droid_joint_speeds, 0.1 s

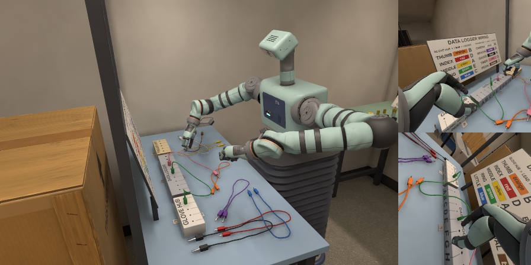R joints 57 44 -42 114 76 -94 49, 505 -88 960, 12 -12 -99, 73 69 1, 16, tips 13 19 105, 13 59 106, 5 36 62. L joints 30 102 -29 124 134 -24 14, 439 243 1057, 1 -64 -77, -95 25 -21, 14, tips 13 -20 104, 13 -58 105, 5 -36 62. Torso joints 247. Base. Camera 768 1020 1535, -26 -88 -40, -95 30 -5

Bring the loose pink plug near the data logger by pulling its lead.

[-0.51, 0.06, 0.28, 0.12, 0.11, 0.45, 0.57, 0.80, 0.000, 0.000, 0.000, 0.000, 0.000, 0.000, 0.000, 0.000, 0.000, 0.00, 0.00, 0.00, 0.00, 0.00, 0.00, 0.00, 0.82, 0.000, 0.000, 0.000, 0.000, 0.000, 0.000, 0.000, 0.000, 0.000, 0.000, 0.000, 0.000, 0.00]
